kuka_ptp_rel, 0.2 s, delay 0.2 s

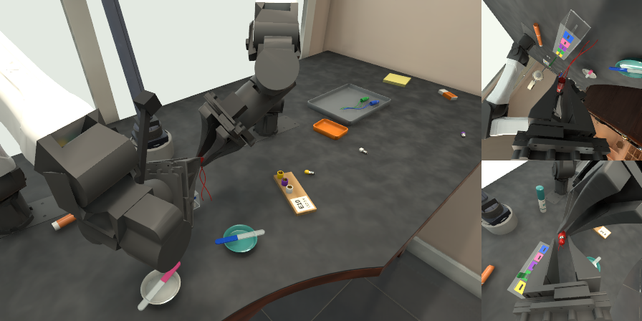R joints 29 16 111 55 29 71, 246 -3 139, -44 76 -49, 75 60 26, 23. L joints 37 -10 125 30 45 -14, 233 29 124, -11 -81 -58, 88 20 -44, 13. Camera 623 -146 447, -66 43 -61, 54 84 0

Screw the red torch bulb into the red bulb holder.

R: PTP_REL {A1 1.12, A2 0.66, A3 -3.90, A4 0.91, A5 -0.04, A6 -21.71}
L: GRIP(2.9)
